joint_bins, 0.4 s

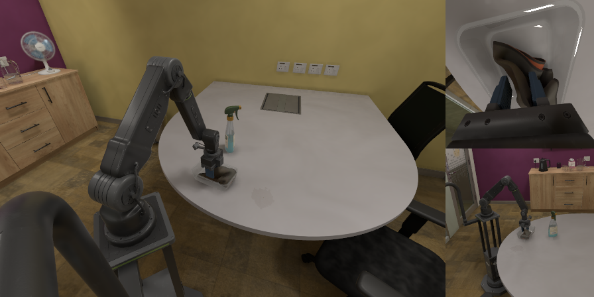R joints -39 44 112 -1 24 -83, 345 212 48, 0 0 -100, 85 53 0, 34. Camera 61 -422 654, 38 73 -57, 88 -47 0

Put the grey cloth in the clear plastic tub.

127 83 131 127 171 129 202
